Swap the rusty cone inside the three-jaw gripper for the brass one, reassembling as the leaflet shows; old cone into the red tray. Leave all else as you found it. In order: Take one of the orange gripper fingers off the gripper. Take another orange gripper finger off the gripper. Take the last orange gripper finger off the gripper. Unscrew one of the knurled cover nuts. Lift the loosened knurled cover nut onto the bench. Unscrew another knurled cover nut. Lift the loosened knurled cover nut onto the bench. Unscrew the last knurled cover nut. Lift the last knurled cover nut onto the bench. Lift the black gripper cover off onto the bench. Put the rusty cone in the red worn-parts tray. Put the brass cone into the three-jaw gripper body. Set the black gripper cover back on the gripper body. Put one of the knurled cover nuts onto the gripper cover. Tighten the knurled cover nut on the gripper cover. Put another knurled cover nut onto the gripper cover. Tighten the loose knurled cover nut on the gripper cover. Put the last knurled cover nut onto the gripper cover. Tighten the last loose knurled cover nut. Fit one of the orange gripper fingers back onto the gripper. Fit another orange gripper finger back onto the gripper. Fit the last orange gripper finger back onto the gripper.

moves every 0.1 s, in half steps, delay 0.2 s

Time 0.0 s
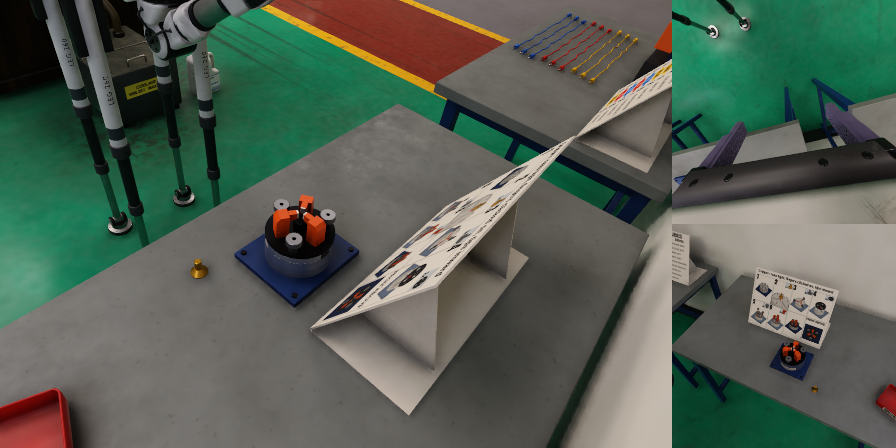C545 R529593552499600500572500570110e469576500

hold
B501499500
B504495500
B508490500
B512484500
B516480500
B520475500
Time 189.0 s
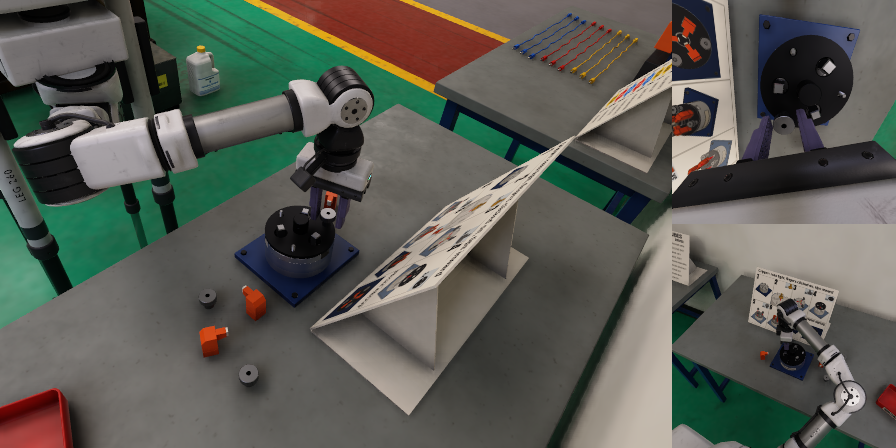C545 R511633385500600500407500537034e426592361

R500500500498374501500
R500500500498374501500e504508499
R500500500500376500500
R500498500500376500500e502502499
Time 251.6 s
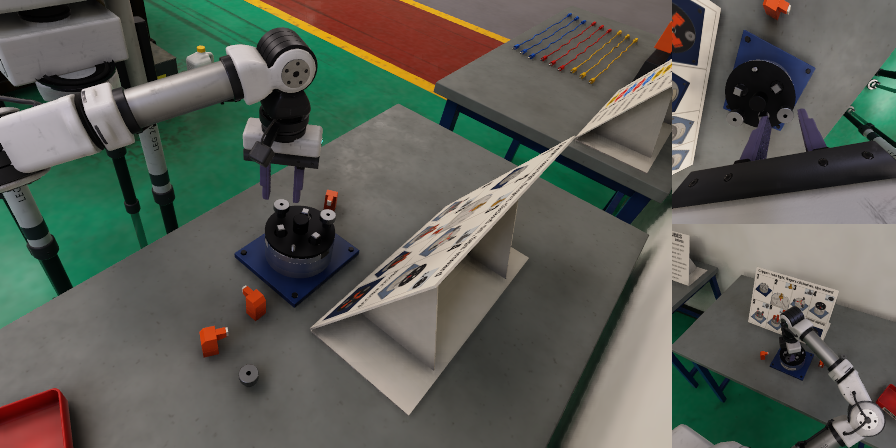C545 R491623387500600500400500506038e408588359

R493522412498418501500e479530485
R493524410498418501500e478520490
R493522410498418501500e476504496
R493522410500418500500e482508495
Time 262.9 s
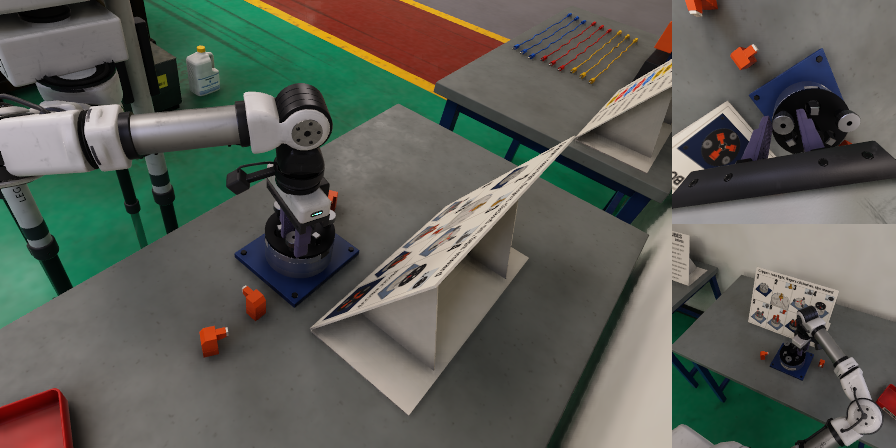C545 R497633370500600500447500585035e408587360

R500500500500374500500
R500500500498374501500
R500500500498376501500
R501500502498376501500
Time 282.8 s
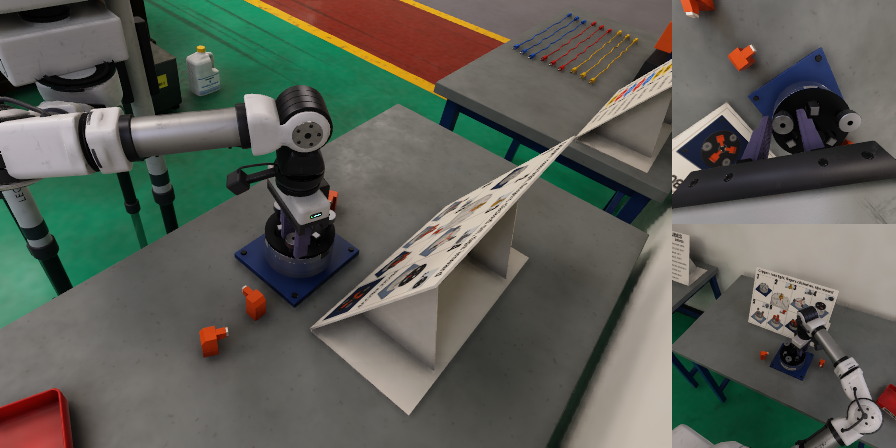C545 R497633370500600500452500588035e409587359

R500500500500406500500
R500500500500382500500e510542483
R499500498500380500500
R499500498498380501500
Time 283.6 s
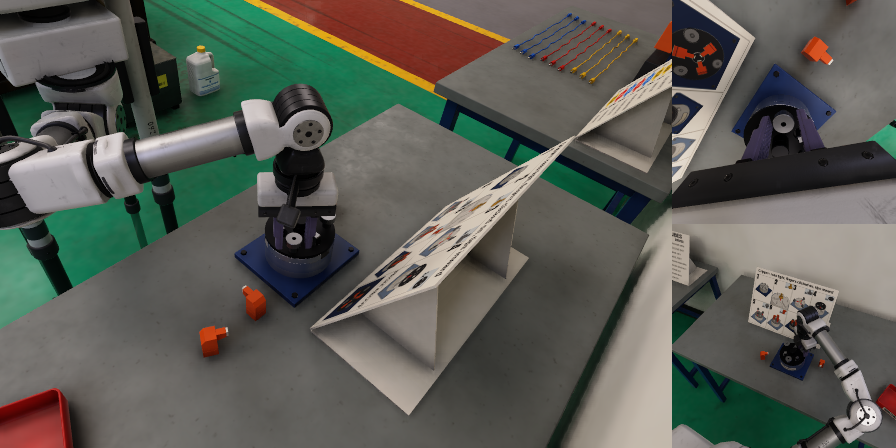C545 R497633370500600500403500476035e411598355

R500500500498378501500e499492502
R500500500498378501500
R499500498498378501500e502502499
R500500500500378500500e498498501
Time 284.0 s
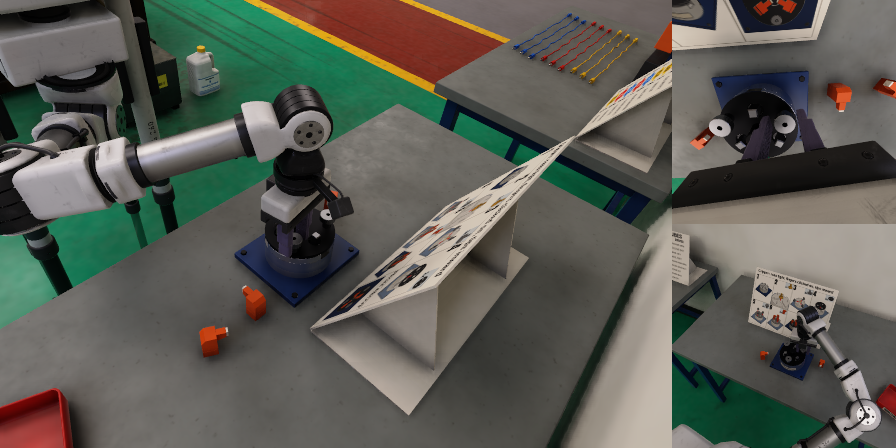C545 R497633370500600500456500410035e412600355

R500500500500378500500
R500500500500378500500e498498501
R500502500500378500500e500498500
R500500500498380501500e498494501
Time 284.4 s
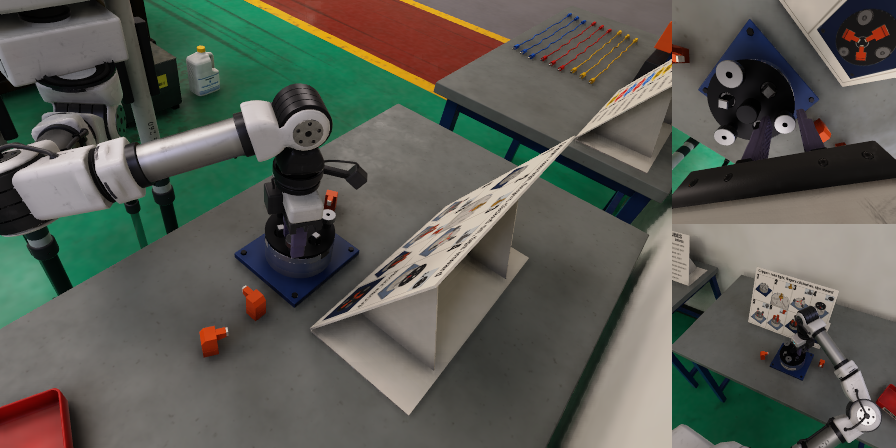C545 R497633370500600500530500405035e412600355

R500500500498378501500e498496501
R499500498500378500500
R500500500501386502479e501498502
R500500500501426502500e497486505
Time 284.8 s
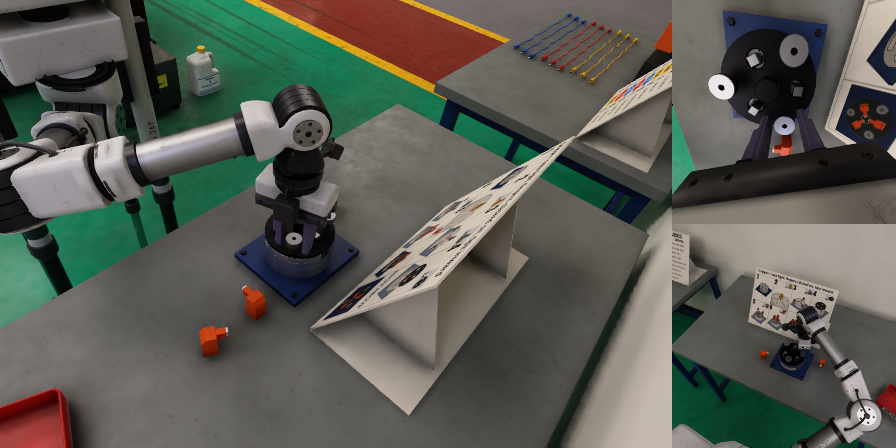C545 R497633370500600500596500472035e412599355

hold
R500500500500496500500
hold
hold
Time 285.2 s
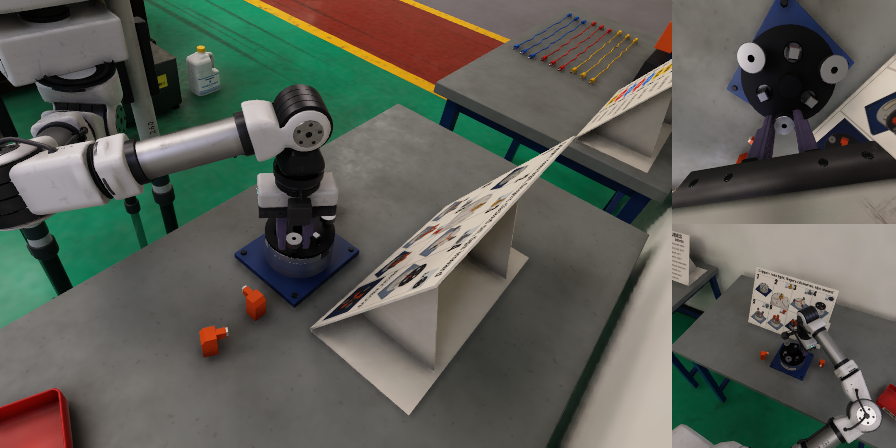C545 R497633370500600500599500515026e411598355

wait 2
R500500500500550500500
R500502500500600500500
R500502500500624500500
R500502500500624500500
R500502500499624498500e492480507
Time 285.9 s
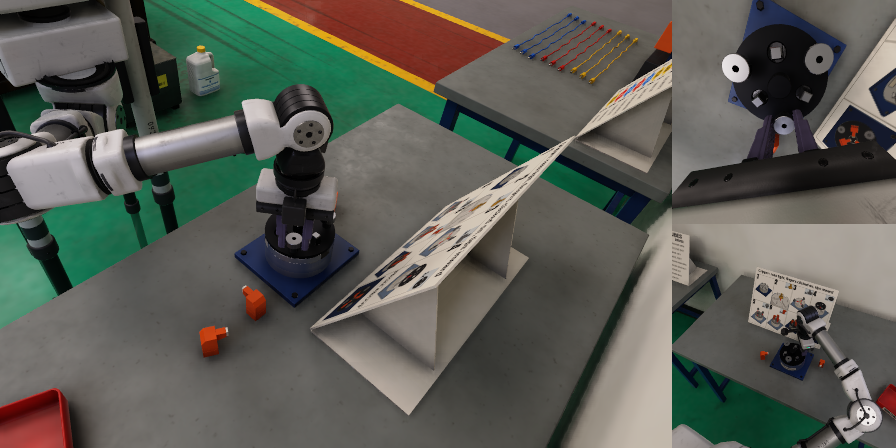C545 R497633370500600500598500481026e411595356

R498502501499624498500e493488504
R498502501499626498500e498502499
R498502501500626500500e496498501
R498502501500624500500e499502498
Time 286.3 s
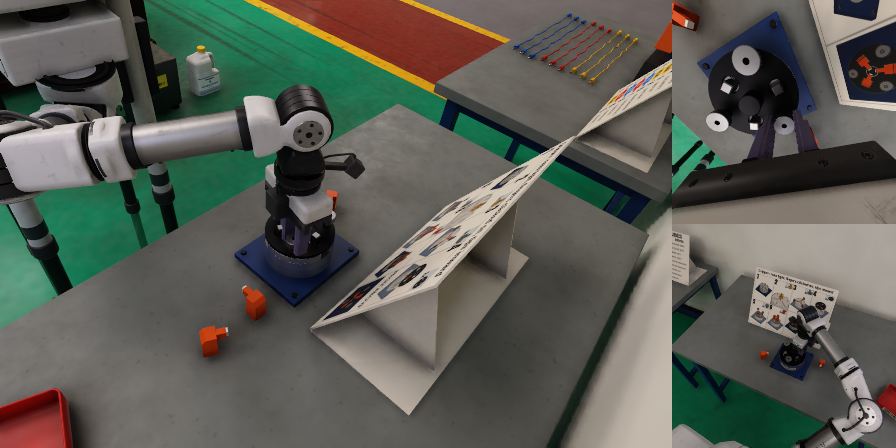C545 R497633370500600500557500418026e409590358

R499502502500624500500e498500501
R499502502500626500500e499508496
R499502502502626499500e500500500
R499502502502624499500e499506496
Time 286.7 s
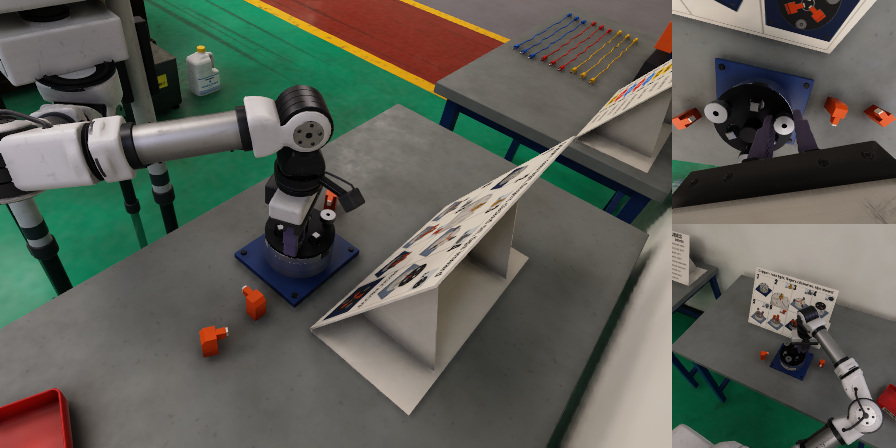C545 R497633370500600500461500408026e410590358

R499502502499622498500e496498501
R501500502500606500500e498504499
R501500502500588500500e501506498
R500500500502578499500
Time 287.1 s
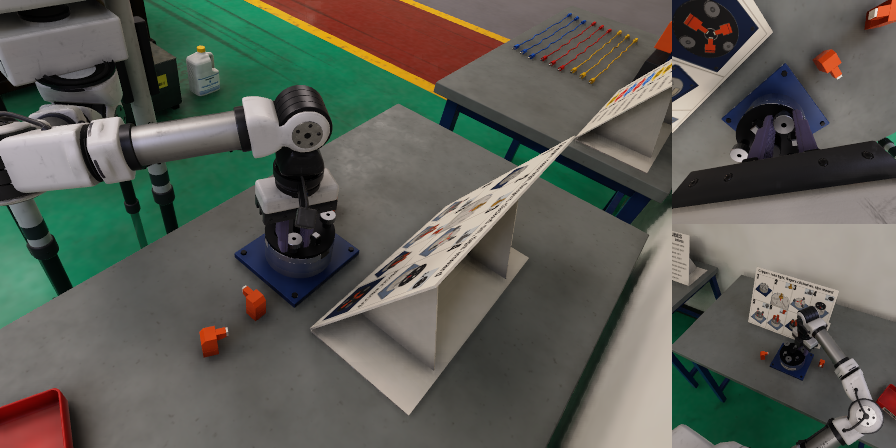C545 R497633370500600500404500472025e409591358

R500500500500572500500
R500500500500548500500
hold
hold
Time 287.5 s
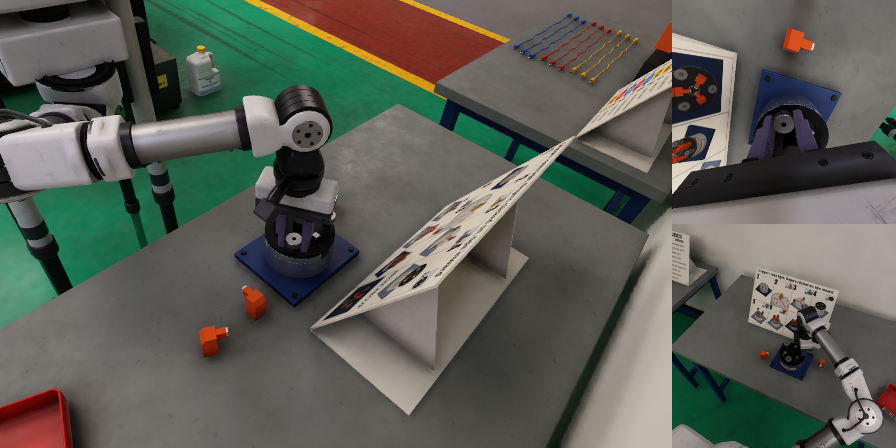C545 R497633370500600500404500528026e409590358

hold
hold
R499500498500500500514
R499500498500500500513
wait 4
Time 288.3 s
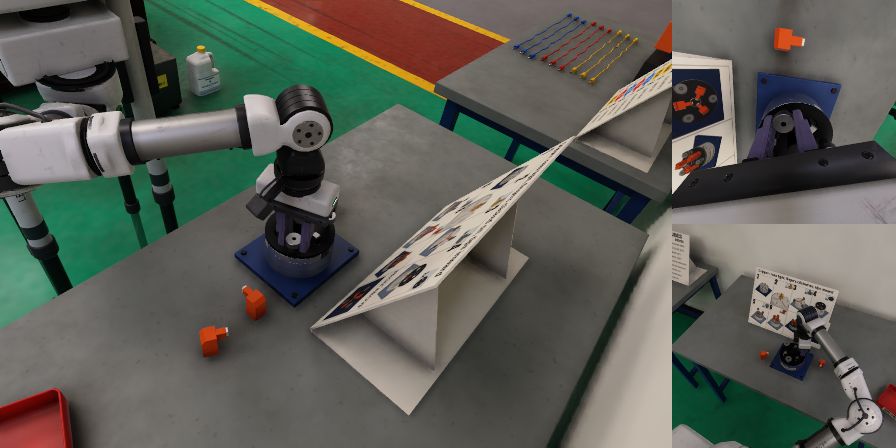C545 R497633370500600500406500535026e409589359

R501498502
R501486502
R500472500
R498454499500498500500
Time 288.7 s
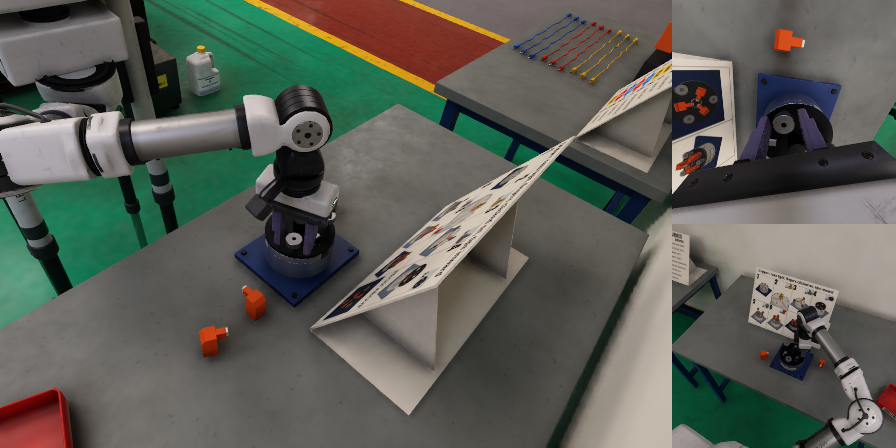C545 R497633370500600500406500535039e409589358

R496448495500490500500
R489464482500470500500
R481492470500448500500
R473516458500430500500
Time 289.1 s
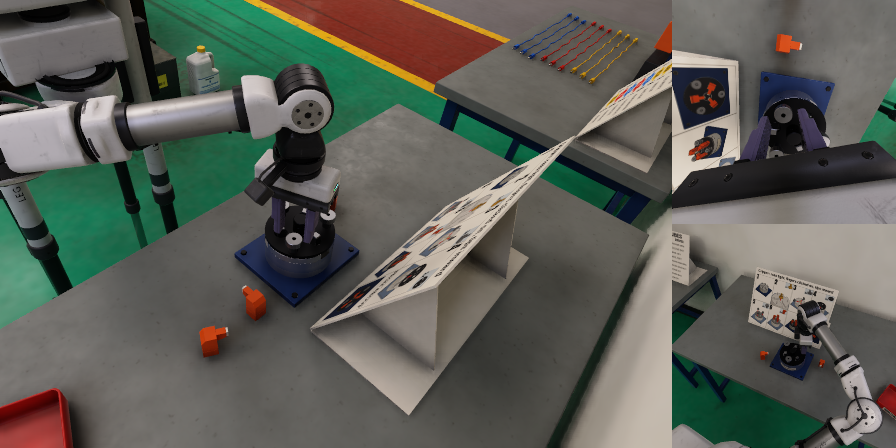C545 R497626370500600500406500534039e409586360

R470526453500420500500
R467530451498416501500e472550475
R467530451498414501500e472552477
R470534454500418500500e472544481
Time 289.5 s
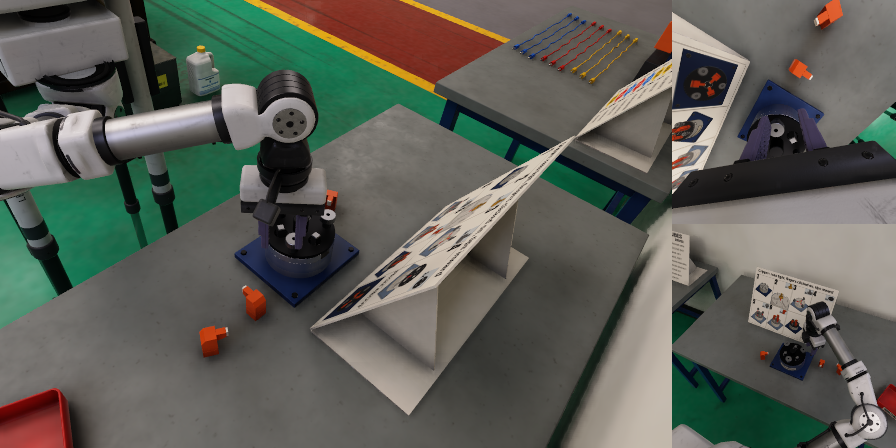C545 R492626362500600500401500488039e405591357

R473538458500426500500e469514492
R481538470498448501500e474504497
R489532484498470501500
R496522495500488500500
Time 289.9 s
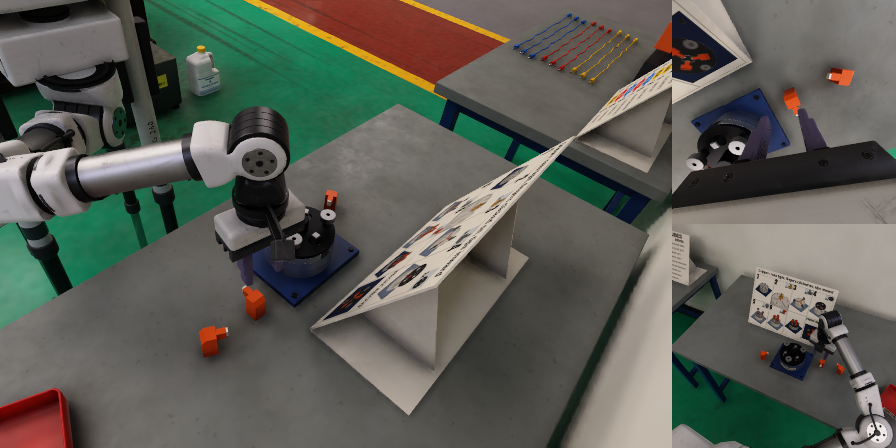C545 R486632354500600501420501440039e399599353

hold
hold
R500500500
hold
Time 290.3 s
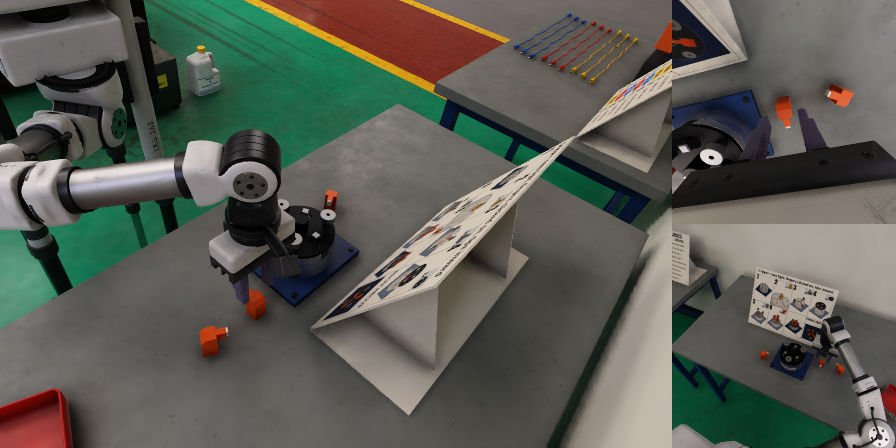C545 R484638350500600500433500426039e396601352

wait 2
R500510500
R498518501
R498530499
R499534498500498500500
R500530500
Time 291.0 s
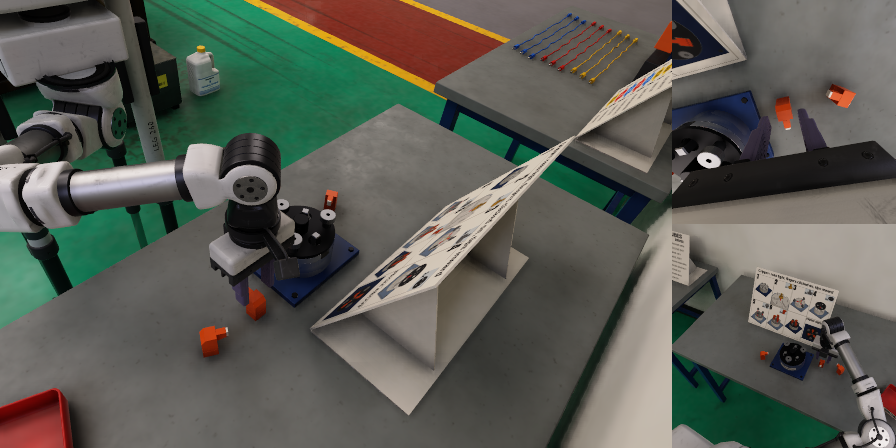C545 R484639350500600500433500426039e396602352

R500520500
R500512500
hold
hold
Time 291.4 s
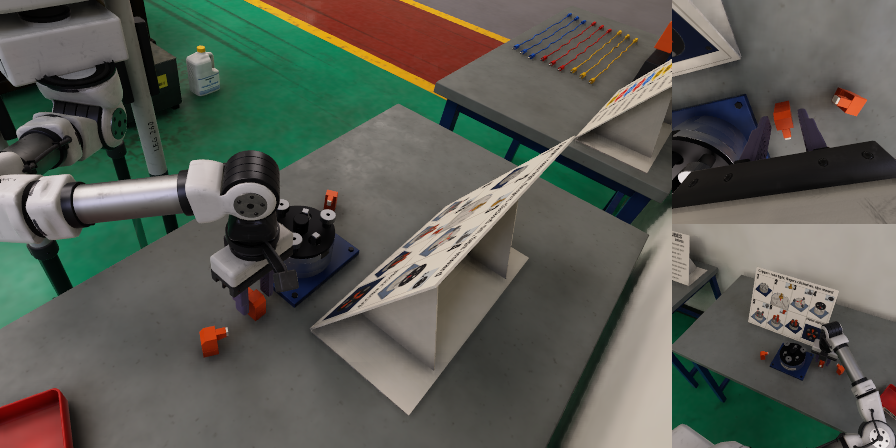C545 R484646350500600500434500425039e395605351

R500498500500500500471
hold
hold
hold
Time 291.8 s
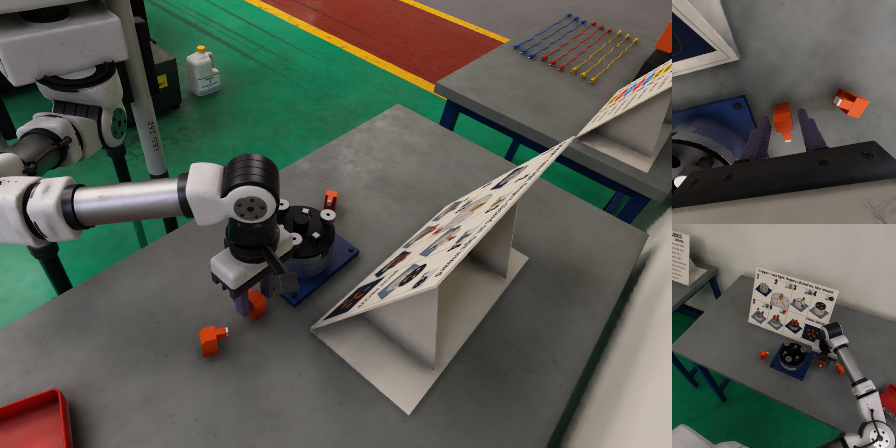C545 R484646350500600500434500425039e395605351

hold
hold
hold
hold
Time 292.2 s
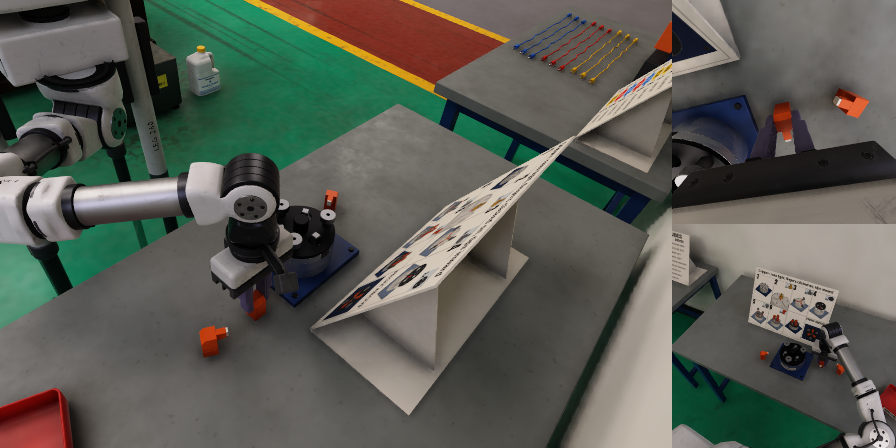C545 R484646350500600500434500425021e395605351

hold
hold
R500502500
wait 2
R500492500
R500482500
R500472500
R500474500
R500482500
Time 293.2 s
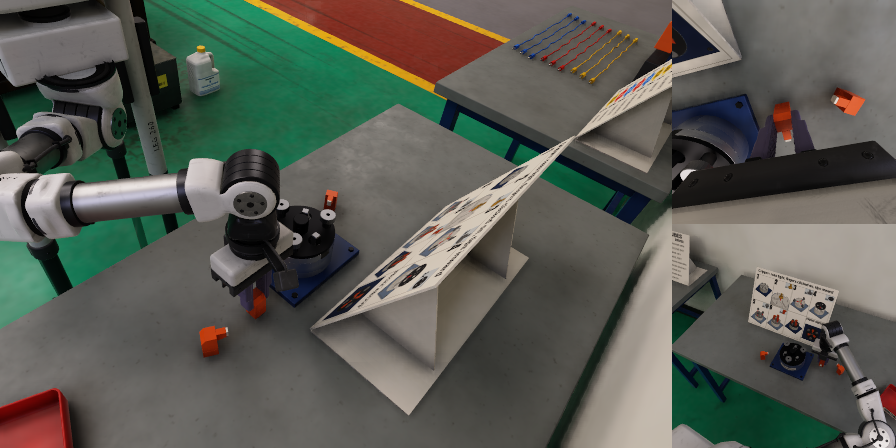C545 R484644350500600500434500425021e395604352

hold
hold
hold
R500488500
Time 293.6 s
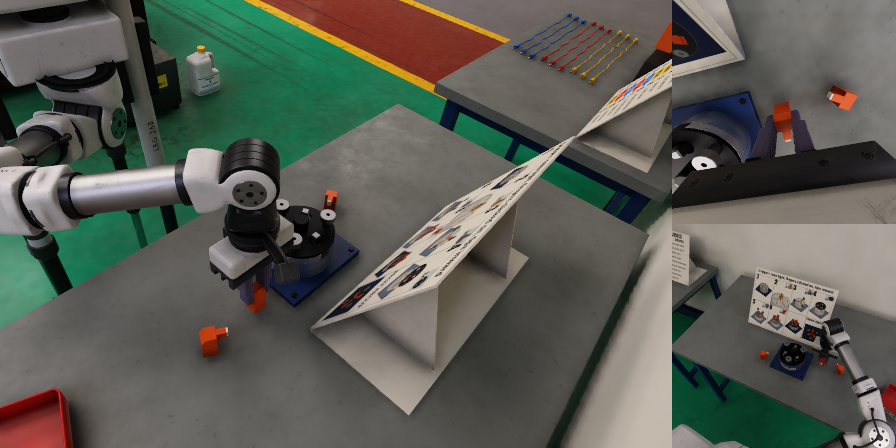C545 R484641350500600500434500425021e396602352

R500474500
R503448503
R509430510
R522422527
R538430545
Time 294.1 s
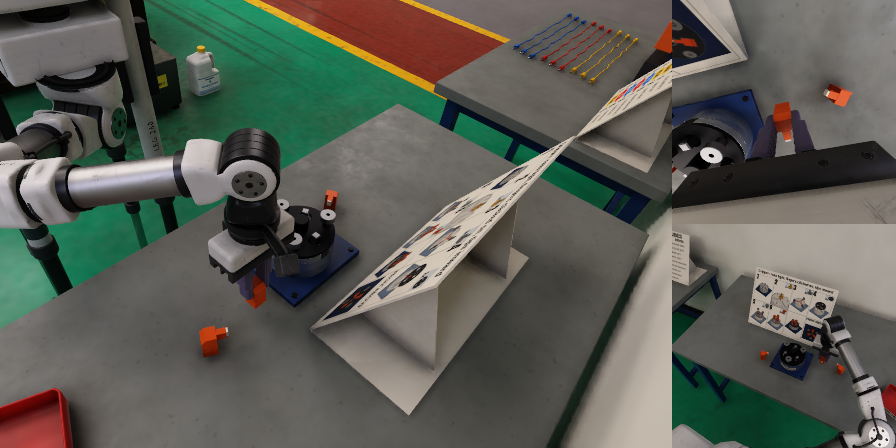C545 R484636350500600500434500425021e397600353

R551446560
R558460571500502500500
R560470572
R559478568
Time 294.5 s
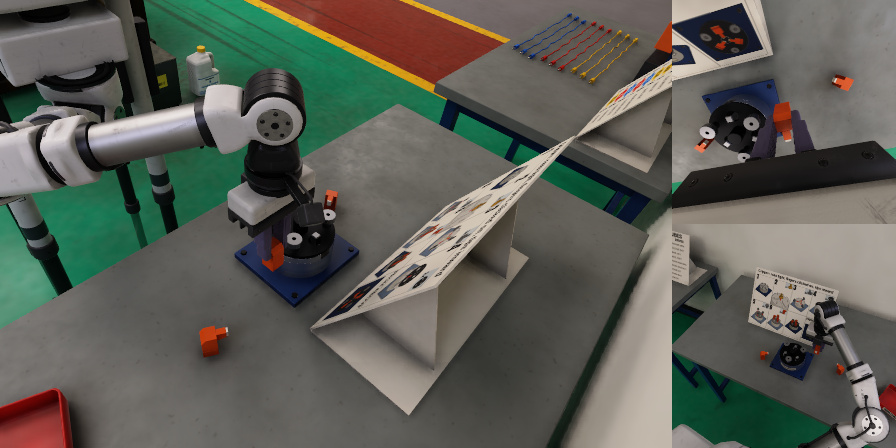C545 R491621359500600500434500425021e406591357

R550498556
R537516543
R522528527
R510528512
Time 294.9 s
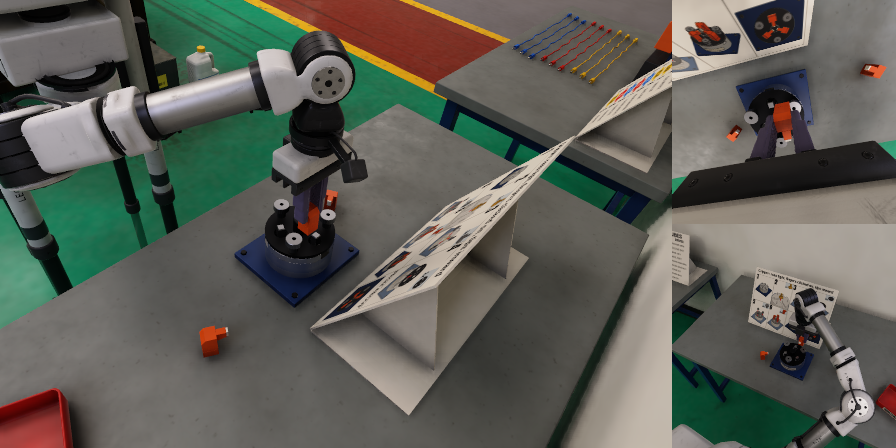C545 R503617372500600500433500426021e418587362

R503520503
hold
hold
hold
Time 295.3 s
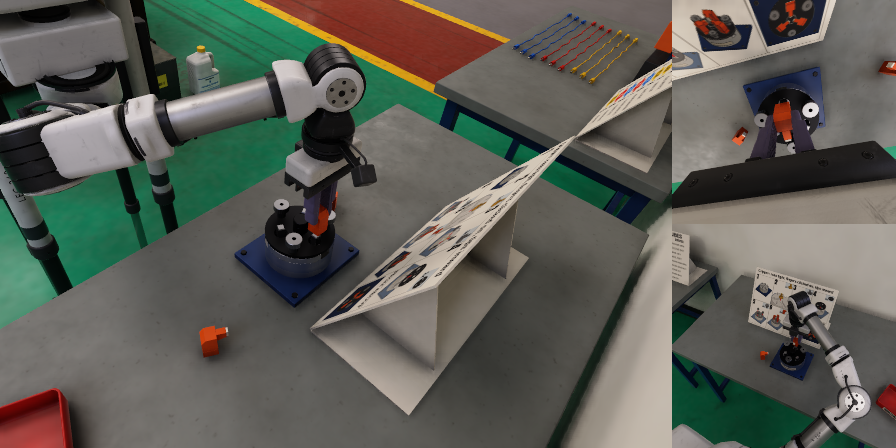C545 R506622376500600500433500426021e421589361

hold
hold
R500500500
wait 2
R500506500
R498514501
R498518501
R500518500
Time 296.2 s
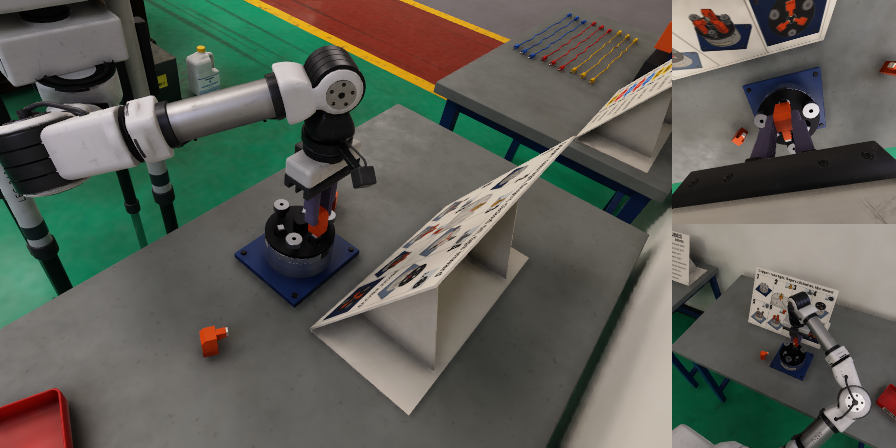C545 R506623376500600500433500426021e420589361

R500520500
R500520500e500516492
R498518501
R500514500
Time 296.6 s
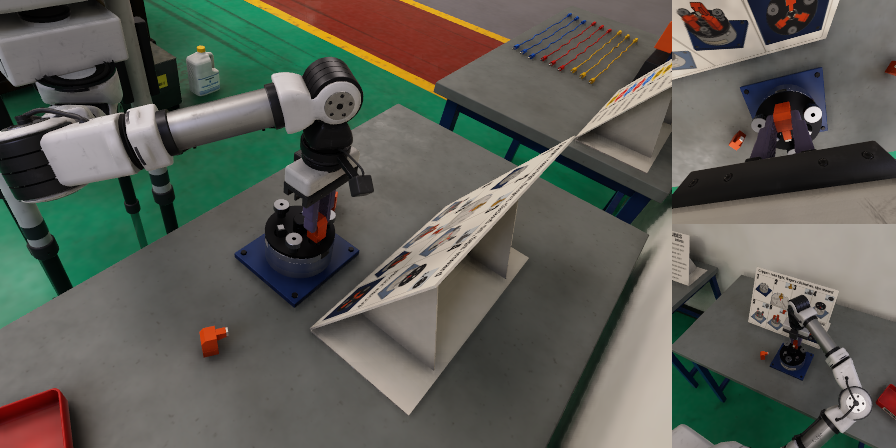C545 R506627376500600500433500426021e420591360

R500510500
R500510500
hold
hold
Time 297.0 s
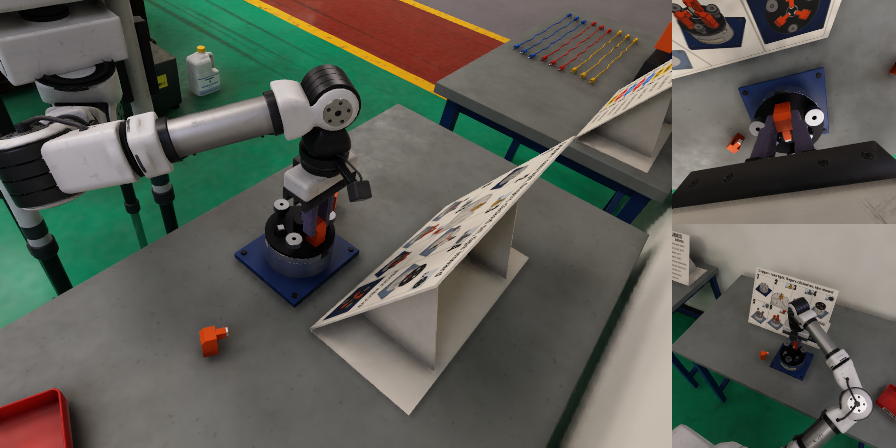C545 R506629376500600500433500426021e420593359

R500504500
R500498500
R500496500
hold
hold
R500498500500500500514
R500498500500500500513
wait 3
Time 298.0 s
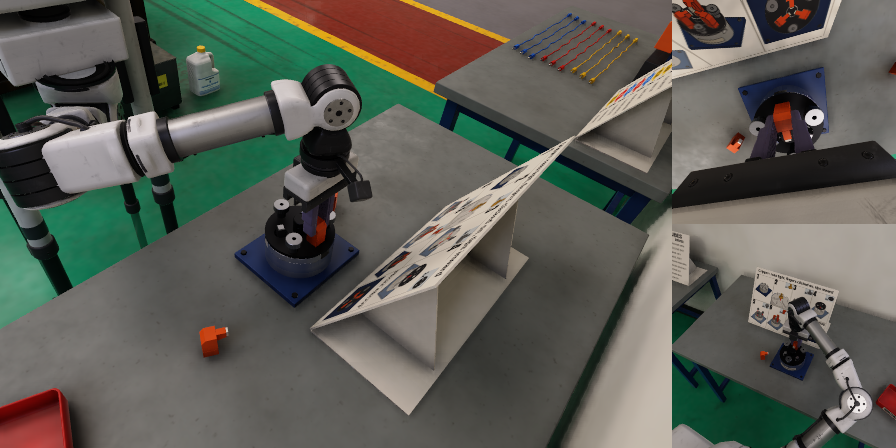C545 R506629376500600500433500426021e420592359

hold
hold
hold
R500498500
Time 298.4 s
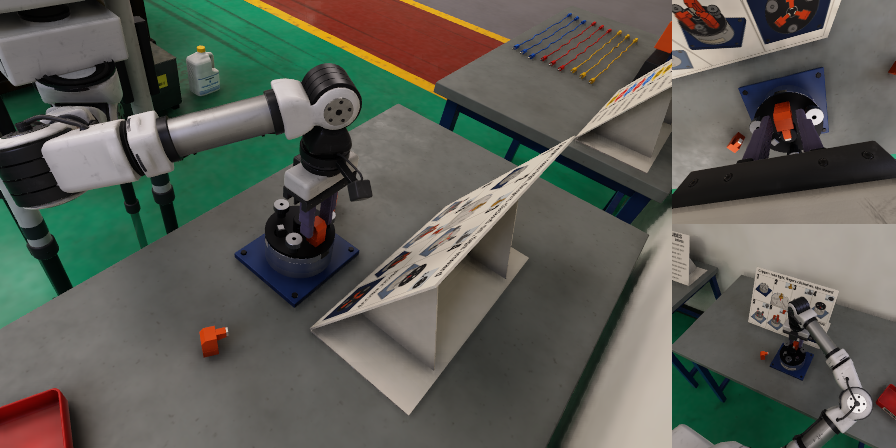C545 R506628376500600500433500426034e420592359

R500488500
R500474500
R498456499500498500500
R494448495500496500504
R485462484500488500500
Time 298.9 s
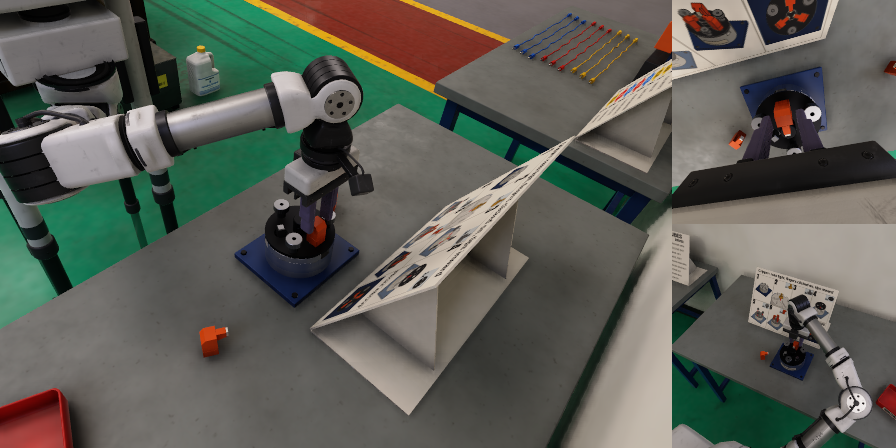C545 R506625376500600500433500426034e420591360

R474486468500478500500
R458510448500466500500
R446524434500454500500
R437532427501448502500
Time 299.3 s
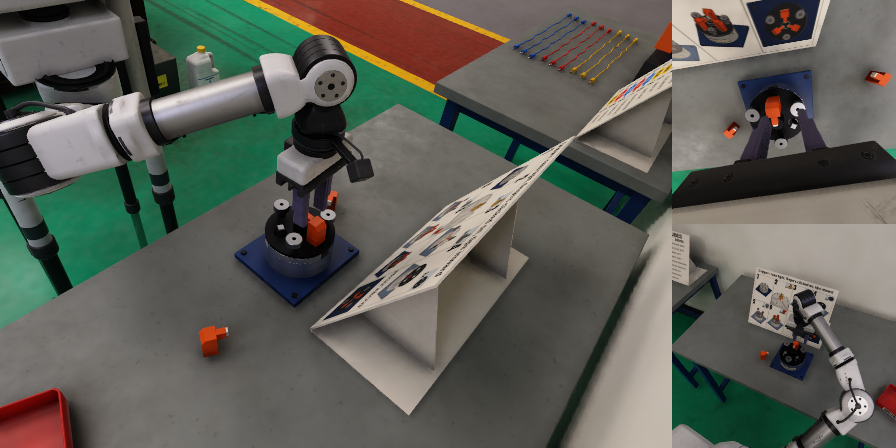C545 R502619371500600500442500419038e418589361

R436534423499446502500
R436536423498446501500e429520485
R434536423500444500500e428520488
R434534423500444500500e429512493
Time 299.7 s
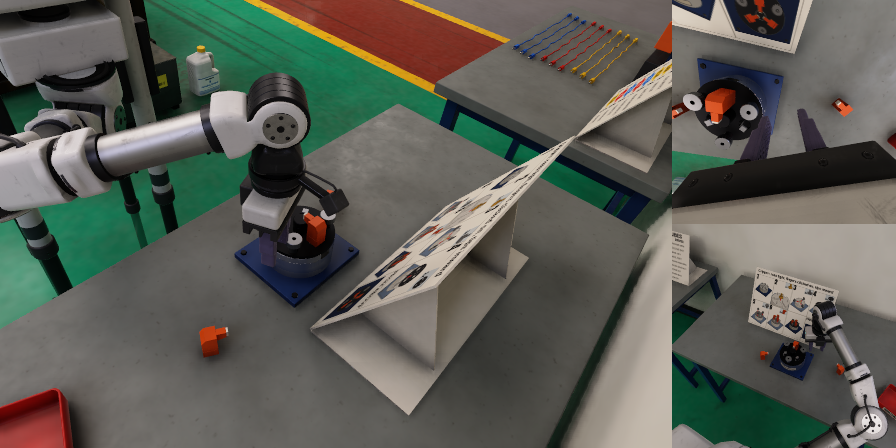C545 R489625356500600500476500403038e406596355

R439532424500446500500e437506497
R445532433499454502500
R453530447500462500500
R469530463500472500500
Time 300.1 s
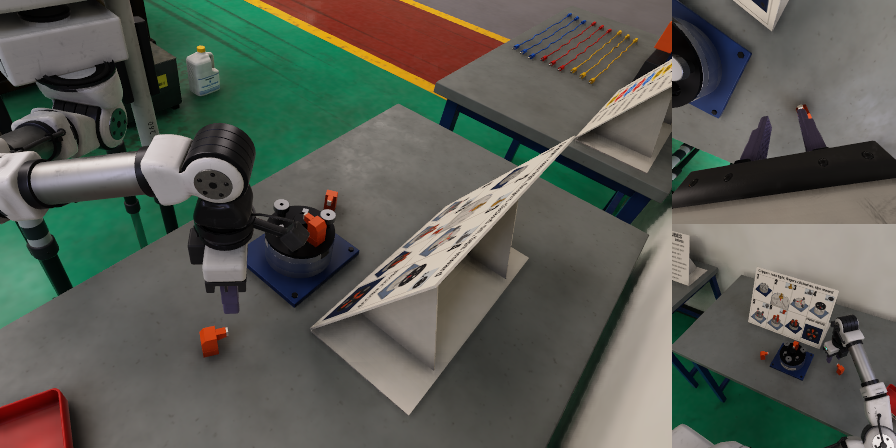C545 R476632341500600500514500401038e391599353

R481526476500484500500e480504502
R493516490e490484507
R497506497498498501500e494478508
hold
